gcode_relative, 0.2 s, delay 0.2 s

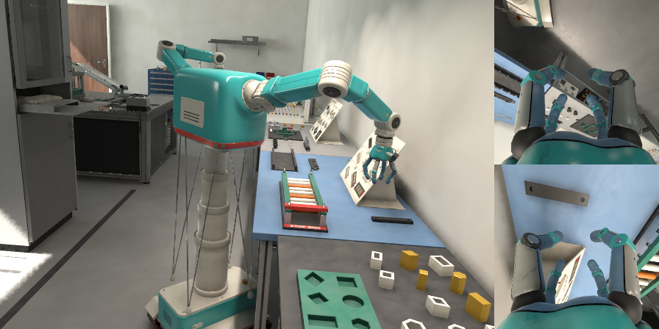R 304 -625 141, -1 0 -100, -29 96 0, 57, tips 0 -35 123, 35 0 123, 0 35 123, -35 0 123. L 311 483 301, 1 0 -100, -71 70 -1, 49, tips 0 31 123, 31 0 123, 0 -31 123, -31 0 123. Base. Camera -932 -1426 559, 59 76 -27, 80 -60 6

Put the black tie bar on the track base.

T1 G91 G1 X1.7 Y-26.6 Z-29.4 A0.4 B-0.1 C-3.5 S56.7
T2 G91 G1 X-0.4 Y0.3 Z-0.1 A0.0 B0.0 C0.0 S48.9
